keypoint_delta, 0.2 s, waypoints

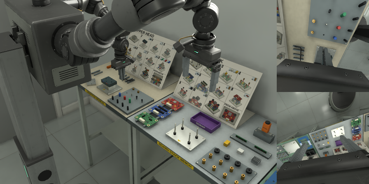R 189 461 779, 0 100 0, -58 0 82, 110. L -107 804 1402, 1 100 0, -74 0 -67, 5. Base. Camera 1774, -1 54 84, 100 1 0

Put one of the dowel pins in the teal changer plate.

R500500501499499499499499499 L469495530503500503496500497 B500500500
